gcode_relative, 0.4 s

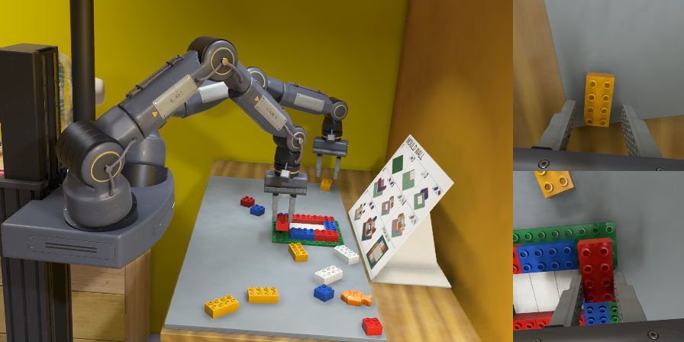R 462 135 65, 0 0 -100, -100 -6 0, 31. L 595 544 61, 0 0 -100, -99 16 0, 48. Base. Camera 475 -1299 666, -6 95 -32, 99 9 7

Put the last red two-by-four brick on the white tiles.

T1 G91 G1 X4.8 Y3.7 Z-14.9 A0.0 B0.0 C0.0 S17.6
